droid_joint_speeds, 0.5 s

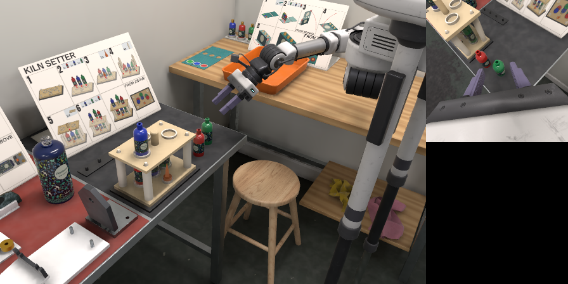R joints 69 88 -96 142 -107 39 13, 614 164 936, 33 69 -64, 90 -43 1, 56. Torso joints 634. Camera -136 999 1564, 56 -60 -57, -72 -69 3

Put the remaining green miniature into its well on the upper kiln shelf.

[-0.05, -0.04, -0.07, -0.05, -0.07, -0.01, -0.02, 0.49, -0.001]
